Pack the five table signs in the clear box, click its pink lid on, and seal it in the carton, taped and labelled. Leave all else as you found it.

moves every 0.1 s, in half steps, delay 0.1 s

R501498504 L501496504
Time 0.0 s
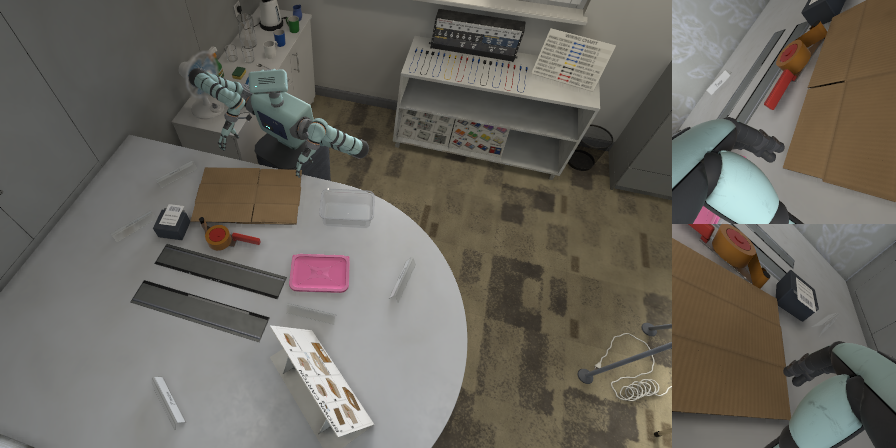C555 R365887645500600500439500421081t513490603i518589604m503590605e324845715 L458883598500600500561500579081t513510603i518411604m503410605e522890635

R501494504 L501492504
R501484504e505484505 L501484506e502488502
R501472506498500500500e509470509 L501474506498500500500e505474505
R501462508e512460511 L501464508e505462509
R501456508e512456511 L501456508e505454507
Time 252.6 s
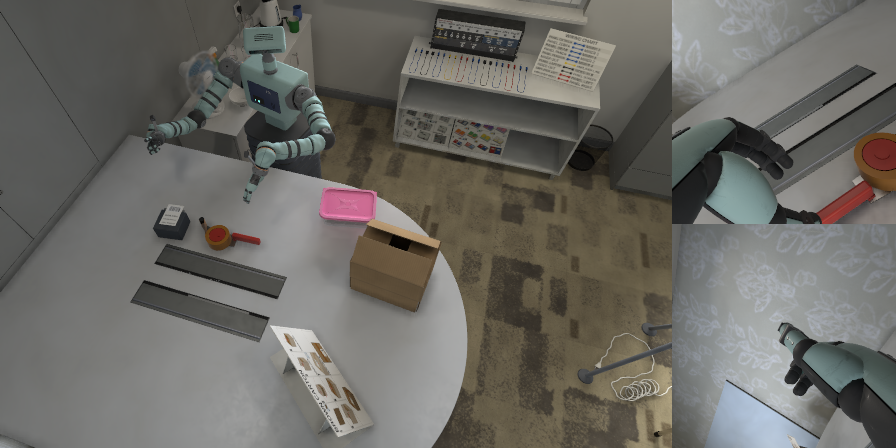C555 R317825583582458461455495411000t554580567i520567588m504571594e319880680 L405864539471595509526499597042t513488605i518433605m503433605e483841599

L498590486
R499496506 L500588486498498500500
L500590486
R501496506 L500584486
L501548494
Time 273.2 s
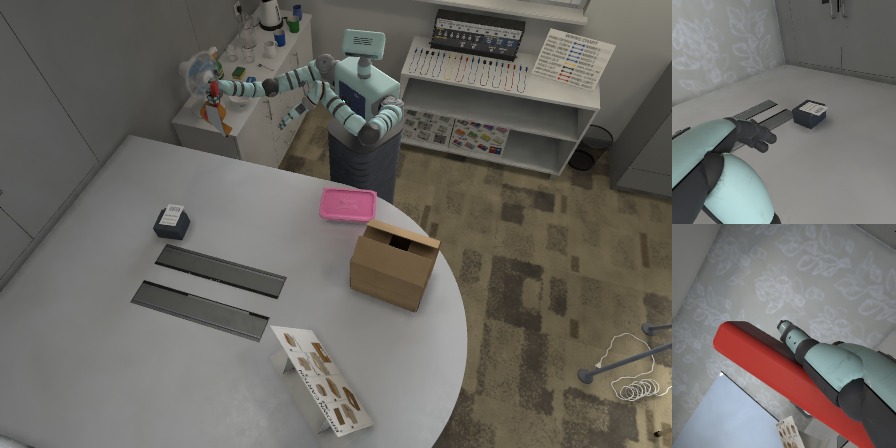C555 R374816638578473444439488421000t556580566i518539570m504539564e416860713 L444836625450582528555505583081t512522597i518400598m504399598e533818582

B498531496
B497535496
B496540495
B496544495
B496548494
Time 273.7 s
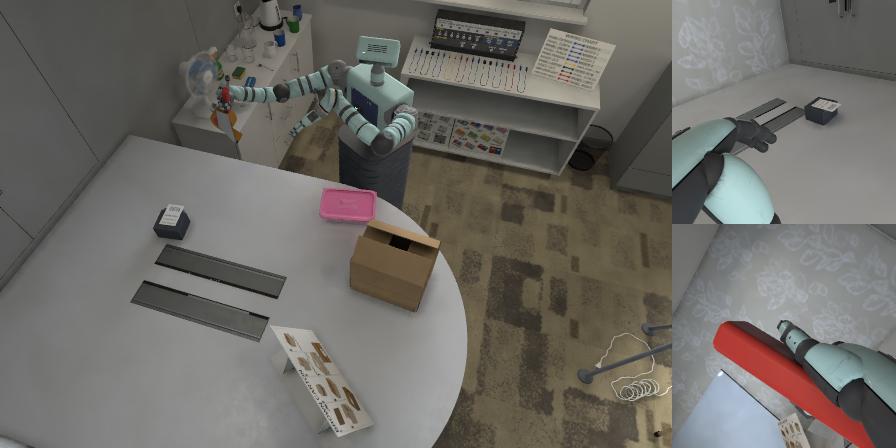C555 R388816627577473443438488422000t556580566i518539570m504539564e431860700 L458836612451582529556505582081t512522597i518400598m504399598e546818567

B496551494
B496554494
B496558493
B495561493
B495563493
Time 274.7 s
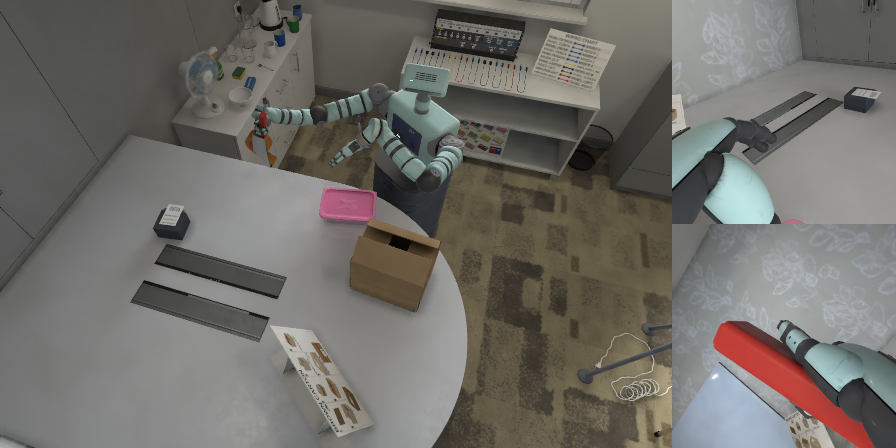C555 R434816584574473438434488426000t556580566i518539570m504539564e480860656 L502836566452582532561505579081t512522597i518400598m504399598e587818517

B495573491
B494573492
B494572492
B495571491
B495571491
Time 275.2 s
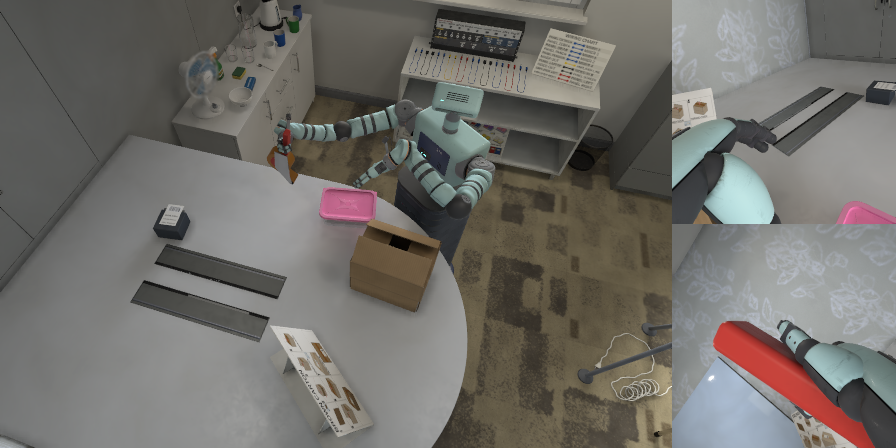C555 R459816559572473436431488428000t556580566i518539570m504539564e507860629 L527836538453582533564505577081t512522597i518400598m504399598e609818486

B494571492
B494569492
B495567492
B495565492
B495562493
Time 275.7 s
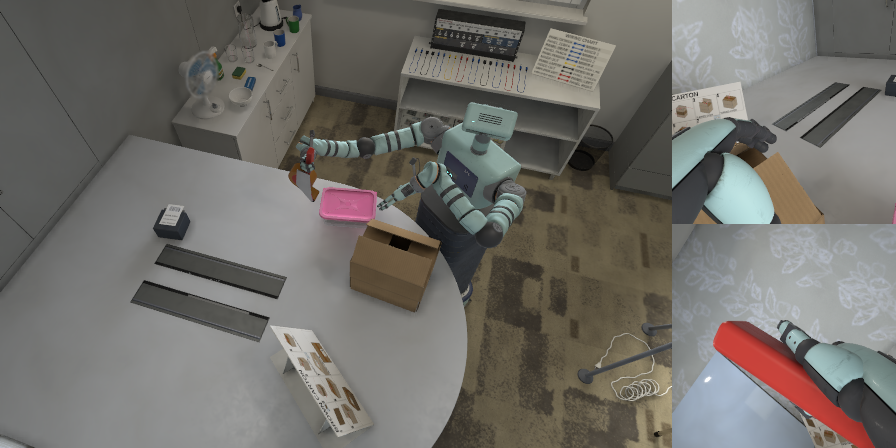C555 R482816534570473433429488430000t556580566i518539570m504539564e532860602 L549836511454582535566505575081t512522597i518400598m504399598e630818457

B495560493
B496557493
B496554493
B496550494
B496547495
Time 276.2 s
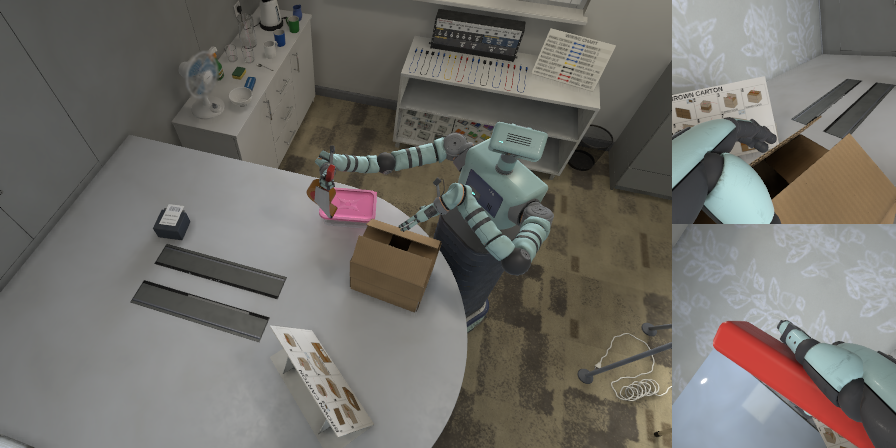C555 R500816513568473432427488432000t556580566i518539570m504539564e552860580 L567836488455582536568505573081t512522597i518400598m504399598e646818432

B496543495
B497539495
B497534496
B498529497
B498525497
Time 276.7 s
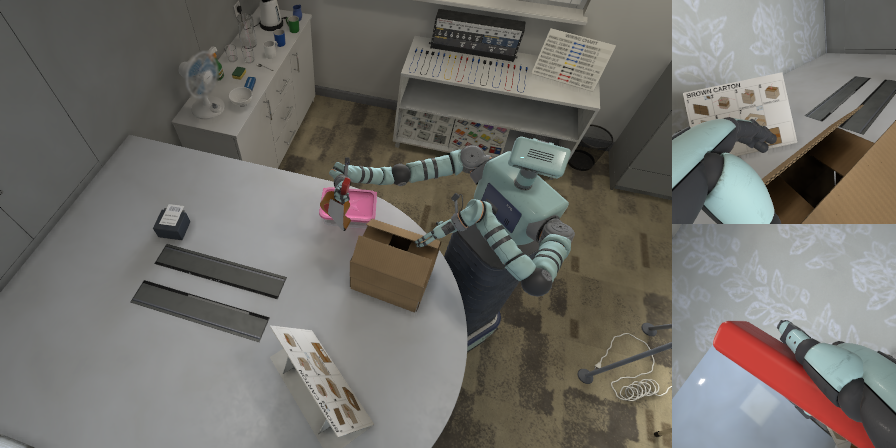C555 R511816499567473431426488433000t556580566i518539570m504539564e563860567 L578836474456582537569505572081t512522597i518400598m504399598e655818418

B498521497
B499516498
B499511499
hold
hold
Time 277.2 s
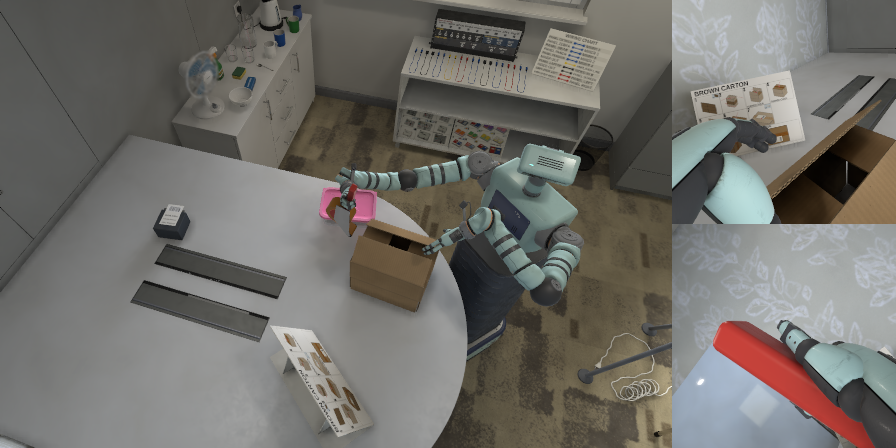C555 R516816493566473430426488434000t556580566i518539570m504539564e570860559 L583836467456582537570505572081t512522597i518400598m504399598e660818409

hold
hold
hold
hold
hold
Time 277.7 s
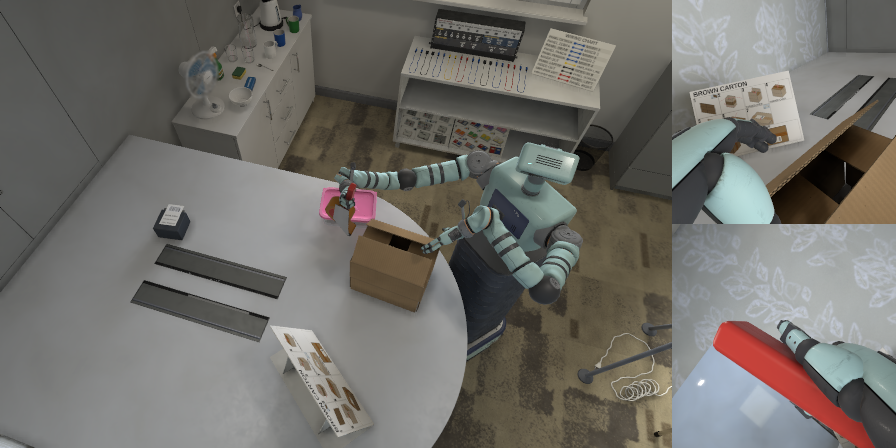C555 R515816494566473430426488434000t556580566i518539570m504539564e570860559 L581836468456582537570505572081t512522597i518400598m504399598e660818409

hold
hold
hold
hold
R510494503 L508498501 B501499501
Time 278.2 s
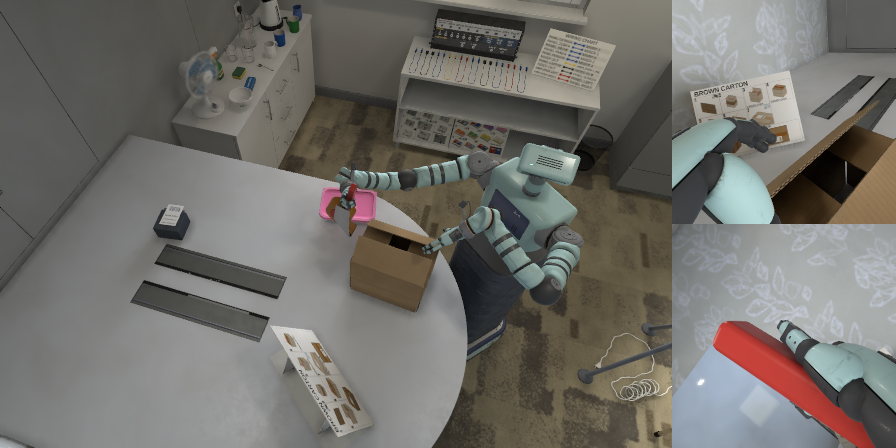C555 R515816494566473430426488434000t556580566i518539570m504539564e570860559 L582836468456582537570505572081t512522597i518400598m504399598e660818409

R517494504 L514498500 B504497503
R521496505502502502500 L516496502500502500500 B506494505
R521498507 L517496504500504500500 B508492506
R522498511500502502500 L519498506 B509492506
R520496513500502502500 L517498506500502500500 B508492506
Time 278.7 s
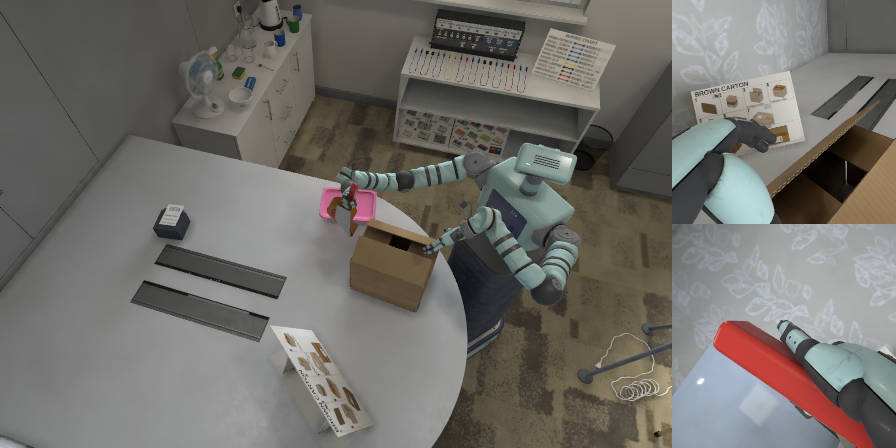C555 R516816493566473430426489434000t556580566i518539570m504539564e565867562 L582836468456582537569505572081t512522597i518400598m504399598e659818408

R521494509500502502500 L519496504500502500500 B507493505
R521492505 L518496502 B505495504
R518492502 L516496500
Rm500500495
hold
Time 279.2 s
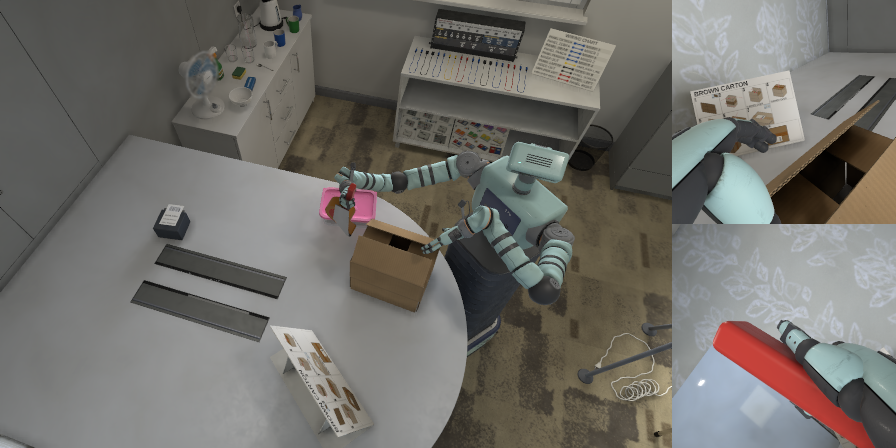C555 R516816494566473430426488434000t556580566i518539570m504539564e563870565 L582836468456582537569505572081t512522597i518400598m504399598e659817408

Ri500498495
hold
R500498500502500502500
hold
hold
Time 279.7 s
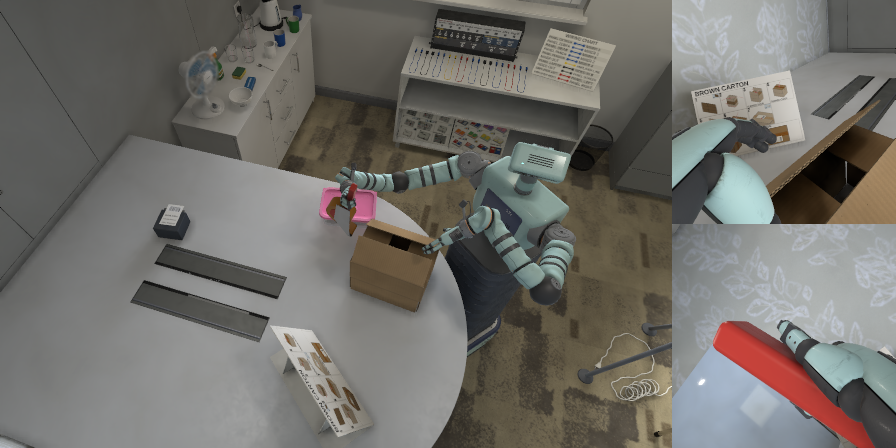C555 R516816494566473430426488434000t556580566i518539569m504539564e563870564 L582836468456582537569505572081t512522597i518400598m504399598e659817409

hold
hold
R497492490501498504500 L495542497500498500500
R483492482499496506500 L483590494
R479494479497496506500 L479602491500498500500
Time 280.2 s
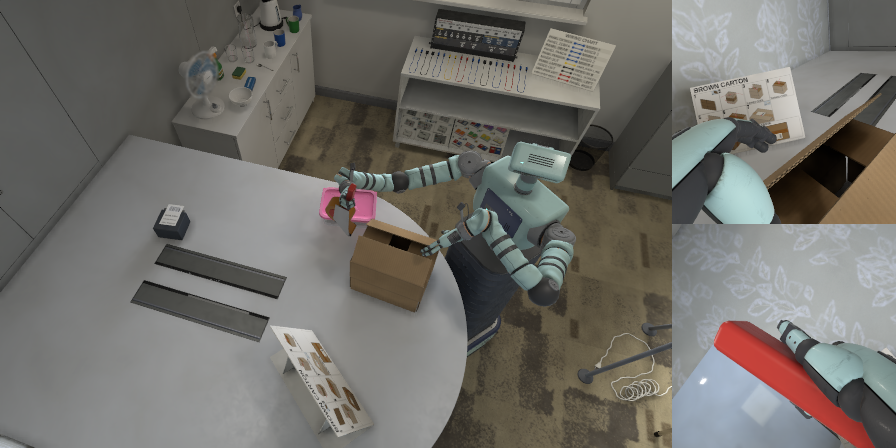C555 R515816493568473431427487433000t556580566i518539569m504539564e562868563 L581843468456582536569505572081t512522597i518400598m504399598e658819408

R481496478496496503500 L481596491500496502500
R492504485495498495500 L489580493
R503516492492498487500 L498562500
R512526498489500477500 L503544504t499499500
R514532500488500471500 L503532504m497503502
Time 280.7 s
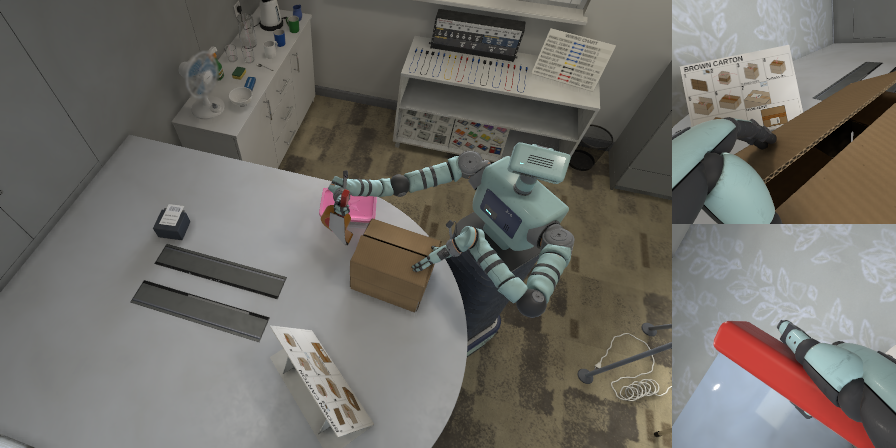C555 R511820489566460436427488432000t556580566i518539569m504539564e563869557 L576865466454582535567506574081t515523597i518400598m507396597e654836406

R516524496488500469500 L501522504t497499500m497504502
R517508492488500471500 L500514502m496505503
R515488492491500481500i500498495m500500495 Lt495499500m496506503
R513472492i500499493 L500508500m495506503
R513460494i501499493m501500494 Lt496498501m495506503
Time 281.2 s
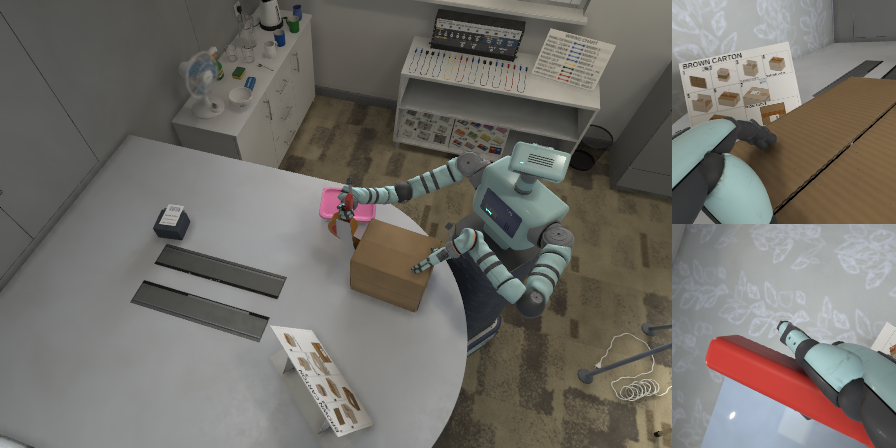C555 R513821488557445439426497433000t555580566i518536570m503537563e567879557 L576868466454582535567506574081t514523596i518400598m505397597e654837406

R515456492i501499493 Lm496504502
R519458489497498496500i501499492 Lt499495503i500502501m498503501
R525464489500500500500 Lt499493504i500504502m499504501
R536474483503500508500
R547484477506498513500 Lt499492504
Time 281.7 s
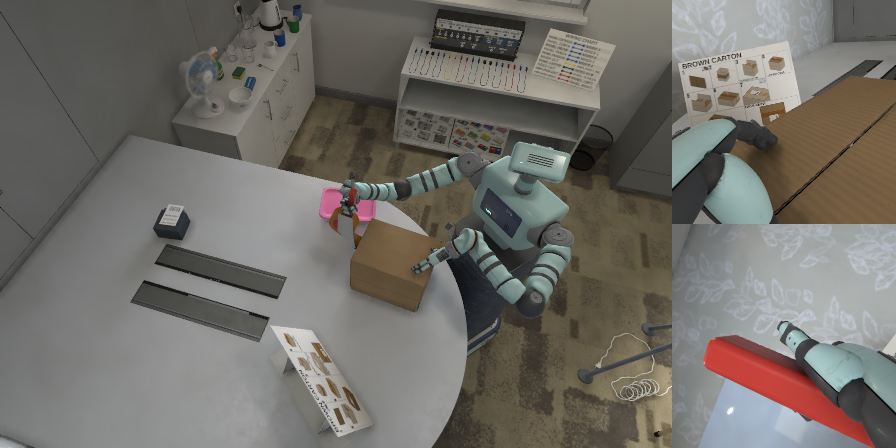C555 R517813487560449438426494433000t555580566i518535570m504537563e565875558 L576868466454582535567506574081t514523596i518403599m505397597e654837406

R553490477506498515500
R553490477506500517500
R555492474509500519500
R555492474509498519500
R555496474509498519500 Lt498494502
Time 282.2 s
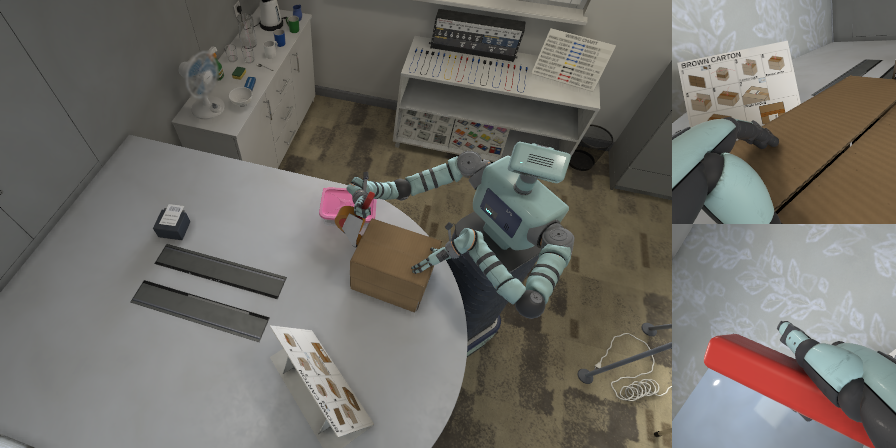C555 R531813481570473434429483431000t555580566i518535570m504537563e565875559 L576868466455582536568506574081t515522597i518404599m506396596e654837406

R555500476509500519500 Lt498495502m498504502
R555504476508500517500 Lt498496502i500499500
R553508477508498517500
R551512475508498517500
R547510477508498515500 Li500499499
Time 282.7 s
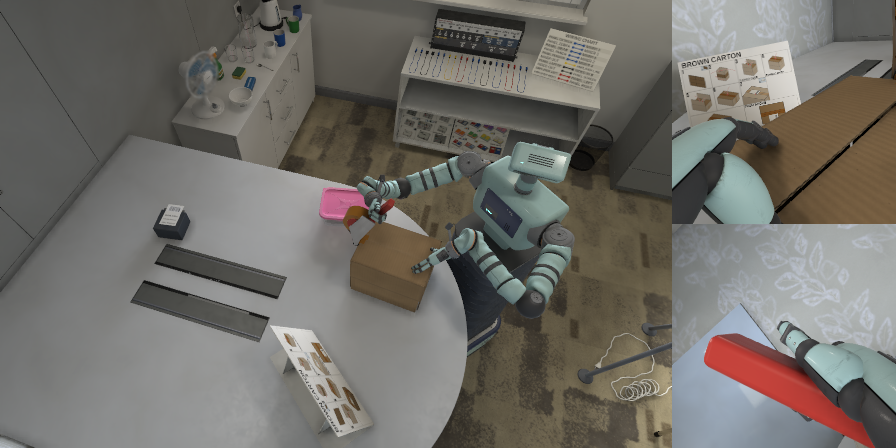C555 R544817475574496433434474429000t555580566i518535570m504537563e565875560 L576868466454582535567506574081t516521597i518403599m506396596e654837406

R546512480508498515500 Lt497498501
R546514480506500517500
R544514480506500515500
R544514480506498511500 Lt497496501i500501500
R544512480505498507500 Lt497496502
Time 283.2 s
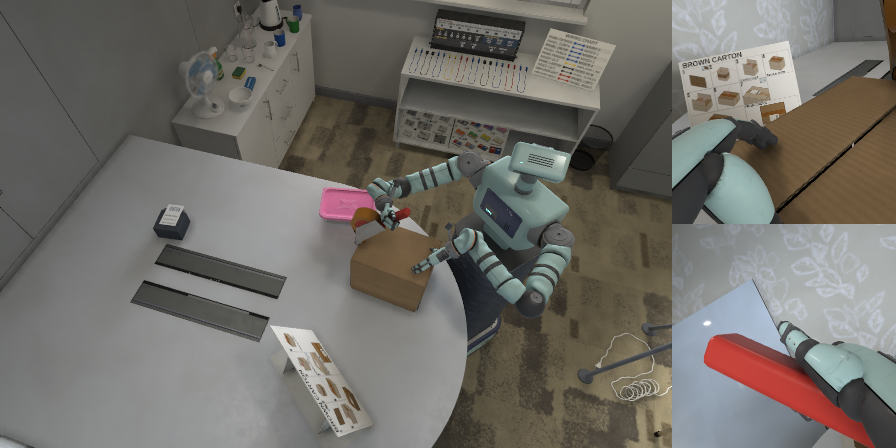C555 R555822470573515433440468427000t555580566i518535569m504537563e565875561 L576868466455582536567505574081t516521597i518402598m505397597e654838406

R542510482503500504500 Lm498503502
R540508482500500502500 Lt497495502
R540508482500500502500 Lt496495502i500501501m498504502
R540508482500500500500 Li500500501
R538506485500500500500 Lt496496502
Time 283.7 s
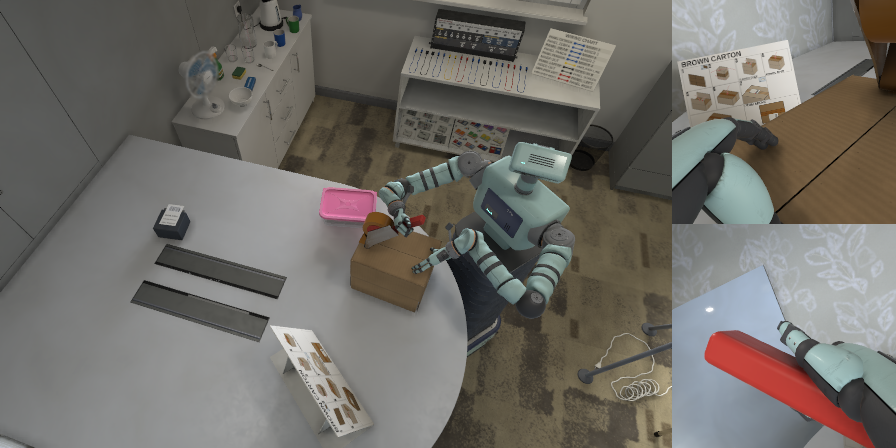C555 R567825465572522434442467426000t555580566i518535569m504537563e565877560 L576868466455582536567505574081t517520597i518403599m506397597e654838406

R525504491 Lt496497502m498504502
Lt496498501i500499499
R500498500497500496500 Lm498503502
Lt496499501i500498499
L500500500t496497502i500501501m498504502
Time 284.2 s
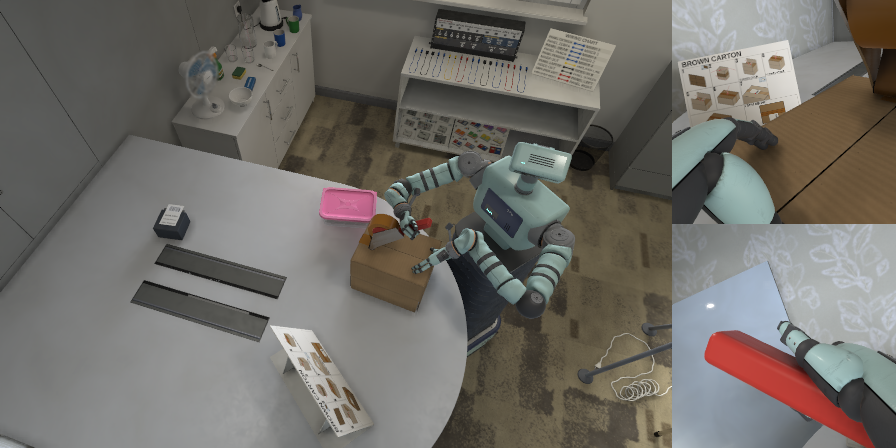C555 R570825464571523434442466426000t555580566i518535569m504537563e566877560 L576868466454582536567505574081t517521597i518402599m506397597e654838406

L500480498500502498500t497488505i500507503m498507503
L497462496502508500500t497477507i500514505m498510503
L494464489504520501500t500472506i500517505m499511503
L493480481504530499500t500477503i500514503
L494492483504528499500t499515496i500492499m500499502
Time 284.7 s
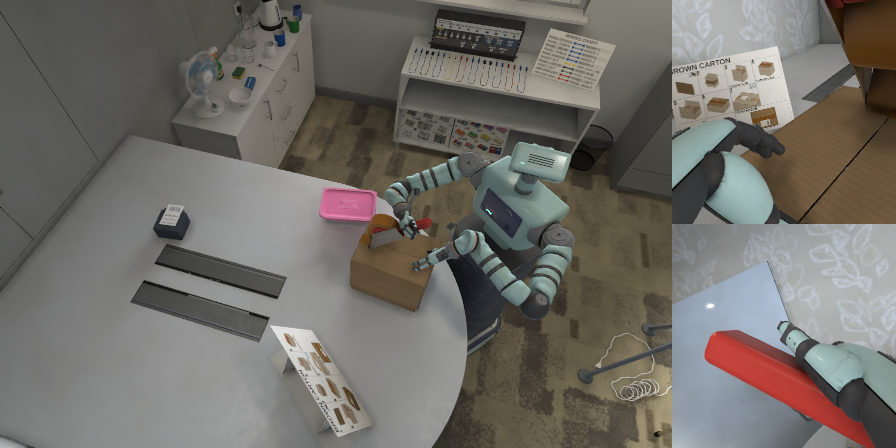C555 R569825464571523434442466426000t555580566i518535569m504537563e565877560 L575862464461581543577503564066t514493605i518420604m503410602e658838403

L497496490t499517498i500493501m500502504
Lt499510499i500500501m500506503
Lt500497501i500509502m500510502
R503496504500500502500 Lt500493501i500507501
Lt500494500i500504500m500505500
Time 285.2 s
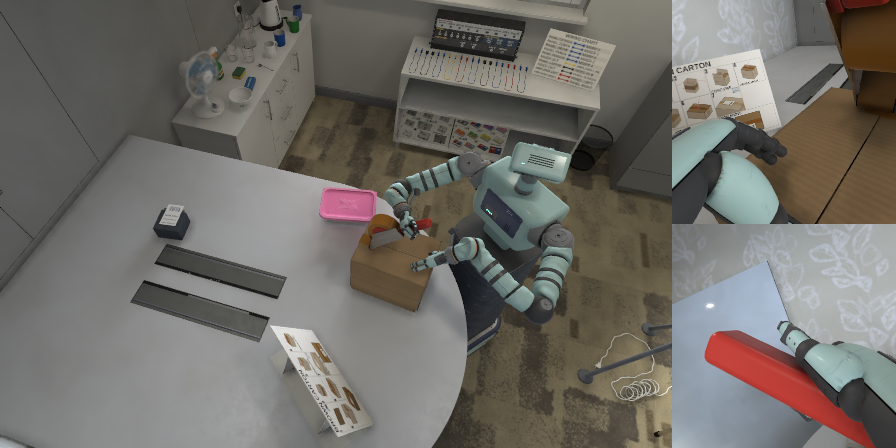C555 R570825464571525434443466425000t555580566i518535569m504537563e565876560 L574862463463581546581503559073t513504605i518419606m504417605e660839402

Li500503500m500505500
Lt500488501i500507501m500505500
Lt501475499i500516500m500509500
Lt500502500i500499499m500501500
R499500504497500494500 L498496498500510500500
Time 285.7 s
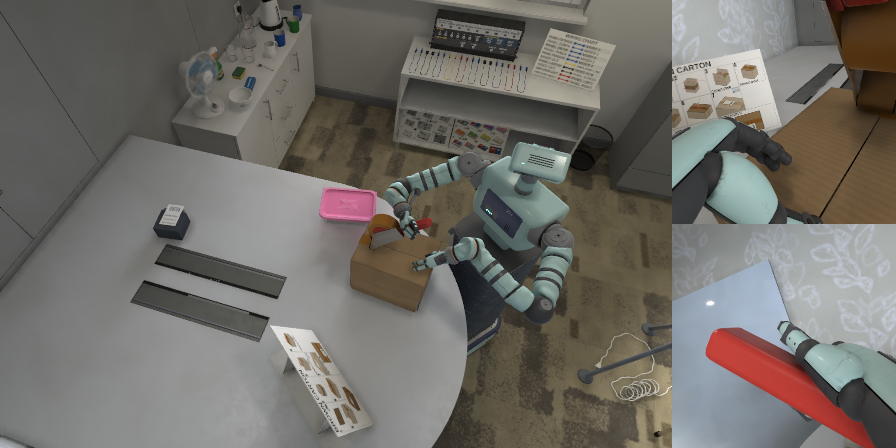C555 R569825464571525434443466425000t555580566i518535569m504537563e565876560 L574862463463581546581503559045t513486605i517431606m504425605e660839402

R497502505494500489500 L493494491502522500500
R496502503494500489500 L490494483504530499500t500506499
L487496480504534499500i500499500
L485494478506536501500
L485494478506536501500
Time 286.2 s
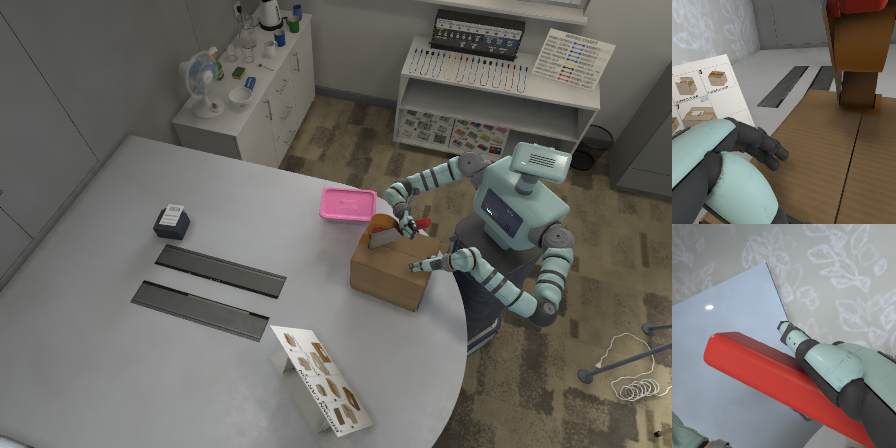C555 R569825464572522434442467426000t555580566i518535569m504537563e566877560 L572861458479579558594501534065t513500604i517422605m504422605e663844400

L487494480506536501500
R501502504 L487494482506538501500
L487496482504538499500
L487498482504536499500
L488500485504532501500
